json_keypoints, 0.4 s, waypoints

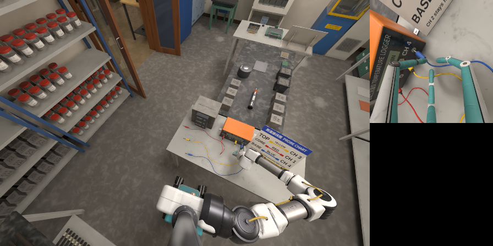R 530 -320 49, 58 -7 -81, -81 10 -58, 31, tips 0 -21 199, 19 10 200, -19 11 199. Base. Camera 38 11 1195, 46 16 -87, 33 -94 -1
{"arm": {"points": [460.5, -310.9, 146.5, 550.0, -322.3, 63.5, 509.2, -317.0, 34.2], "thumb": [0.0, -21.3, 199.2], "index": [19.0, 10.5, 199.6], "middle": [-18.8, 11.3, 199.5]}, "base": [0.0, 0.0, 0.000]}

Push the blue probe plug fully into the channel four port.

{"arm": {"points": [468.2, -311.8, 150.2, 557.9, -323.1, 67.3, 516.6, -317.8, 37.6], "thumb": [0.0, -22.2, 200.1], "index": [18.8, 10.3, 199.7], "middle": [-19.0, 11.4, 199.6]}}
